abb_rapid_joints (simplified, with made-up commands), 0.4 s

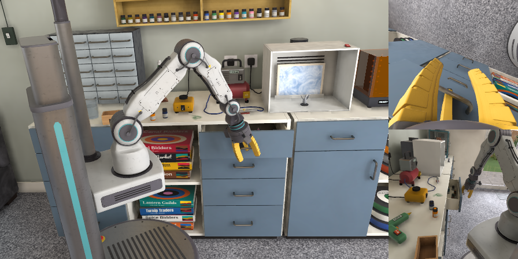R joints 10 41 112 7 -100, 536 -85 351, 34 -6 -94, -94 0 -34, 61. Torso joints 252. Camera -202 -1026 987, 42 82 -40, 88 -48 -5
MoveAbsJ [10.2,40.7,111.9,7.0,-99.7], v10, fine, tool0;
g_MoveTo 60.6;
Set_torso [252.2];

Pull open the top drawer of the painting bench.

MoveAbsJ [23.0,40.0,109.0,21.1,-111.6], v300, fine, tool0;
g_MoveTo 58.3;
